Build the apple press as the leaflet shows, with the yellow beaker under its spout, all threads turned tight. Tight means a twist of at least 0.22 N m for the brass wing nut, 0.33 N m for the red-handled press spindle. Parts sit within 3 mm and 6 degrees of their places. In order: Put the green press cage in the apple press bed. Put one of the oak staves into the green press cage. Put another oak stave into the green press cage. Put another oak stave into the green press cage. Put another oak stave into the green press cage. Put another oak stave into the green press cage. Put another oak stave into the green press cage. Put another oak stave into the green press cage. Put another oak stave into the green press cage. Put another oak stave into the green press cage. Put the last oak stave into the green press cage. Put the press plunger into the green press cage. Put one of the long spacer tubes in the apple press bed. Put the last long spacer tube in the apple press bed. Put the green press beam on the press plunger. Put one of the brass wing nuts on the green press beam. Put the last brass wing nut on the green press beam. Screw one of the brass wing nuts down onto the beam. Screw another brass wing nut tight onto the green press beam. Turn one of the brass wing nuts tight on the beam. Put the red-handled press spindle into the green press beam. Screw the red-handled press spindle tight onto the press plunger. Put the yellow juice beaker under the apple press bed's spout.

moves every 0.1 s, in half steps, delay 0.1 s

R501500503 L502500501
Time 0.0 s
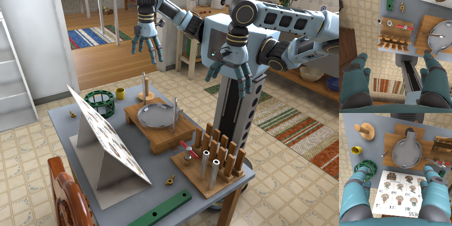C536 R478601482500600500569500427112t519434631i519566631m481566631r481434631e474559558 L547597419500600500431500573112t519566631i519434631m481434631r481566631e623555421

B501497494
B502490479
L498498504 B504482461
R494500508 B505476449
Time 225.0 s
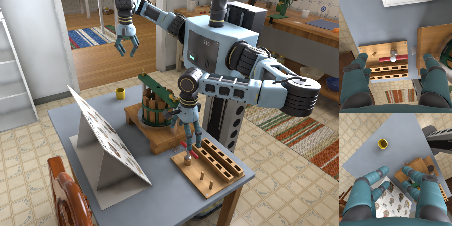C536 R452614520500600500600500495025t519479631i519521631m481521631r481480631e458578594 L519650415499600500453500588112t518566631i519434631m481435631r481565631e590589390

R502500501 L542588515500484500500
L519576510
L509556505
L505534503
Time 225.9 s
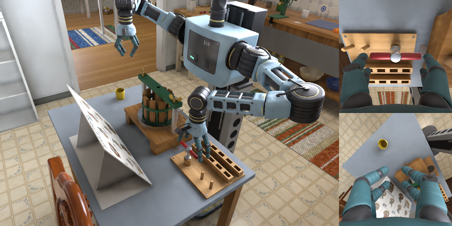C536 R452614520500600500600500495025t519479631i519521631m481521631r481480631e458578594 L526666418500600500444500583112t518566631i519434631m481435631r481565631e597595392

hold
Lt500488500i500512500m500512500r500488500
hold
Lt500489500i500511500m500512500r500488500
Lt501500500i500502501m500503501r500497501
Lt500489503i500520504m500518503r500482503
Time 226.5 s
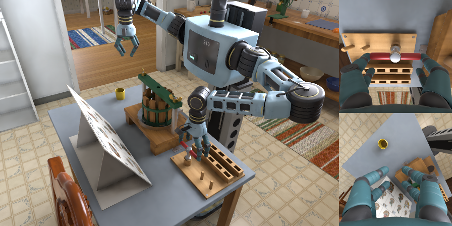C536 R452614520500600500600500495025t519479631i519521631m481521631r481480631e458578594 L526666418500600500444500583097t518556631i519443631m481446631r481554631e597595392

Lt500477502i500539501m500535500r500465500
L502474501t500470501i500547498m500542496r500457496
L500428500t500469500i500548495m500535493r500465493
L493380501500496500500t500464496i500550491m500522491r500478491
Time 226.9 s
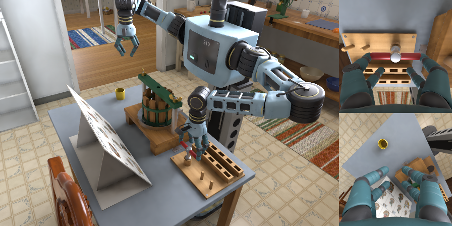C536 R452614520500600500600500495025t519479631i519521631m481521631r481480631e458578594 L526666418500600500444500583094t518555632i519445632m481473633r481527633e597595392

L479346505500492500500t500472498i500539496m500499498r500501498
L467332507501486498500t500479499i500530498m500483503r500517503e460448495
L453326507501480498500t500485500i500525500m500476505r500524505e442434494
L435334516501468498500t500488501i500521501m500478504r500522504
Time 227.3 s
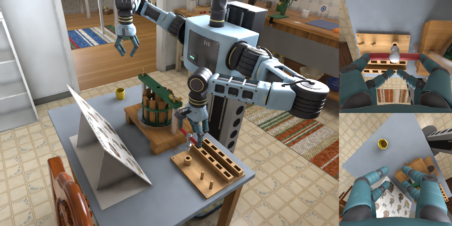C536 R453614520500600500600500495025t519479631i519521631m481521631r481480631e458578594 L524646418499600500442500581094t518553631i519443631m481486628r481514628e596590392

L412354531500450500500t500490501i500518501m500483501r500517501
L395378558500430500500t500491501i500516501m500488500r500513500
L388398588500412500500t500492501i500515502m500491500r500509500
L399412616500400500500i500514502m500493500r500507500e360412544
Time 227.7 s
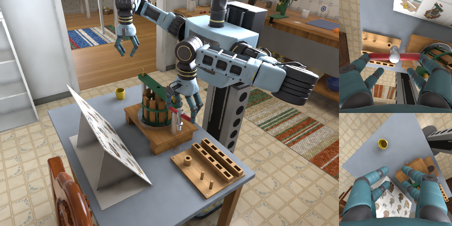C536 R453614520500600500600500495025t519479631i519521631m481521631r481480631e458578594 L512623421500600500425500566095t518553630i519442630m481464632r481536631e581579391

L418420640500394500500t500493501i500513502m500494500r500505500e374410560
L440432658499392502500i500512502r500504500e388412572
L457448669501390503500m500497500r500503500e400418583
L464466673501390503500t500493501e406424593
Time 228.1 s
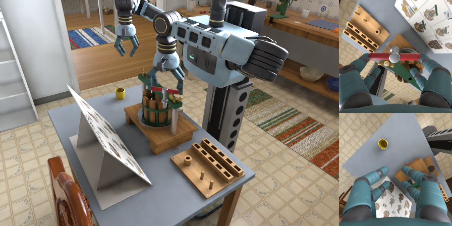C536 R452615520500600500600500495025t519479631i519521631m481521631r481480631e458578594 L497610439501600499402501518095t518554630i519442630m481457632r481543632e561565399

L462480672502390501500i500511502m500498500r500502500e410430604
L465500649502404501500
L470518609502426501500
L482526565501454503500
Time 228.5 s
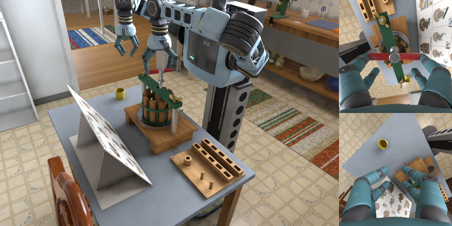C536 R452614520500600500600500495025t519479631i519521631m481521631r481480631e458578594 L490606465501600499407500462096t518554630i519442630m481455632r481545632e546554413

L491520529t500494501
L497510510502490501500
L502504501
hold
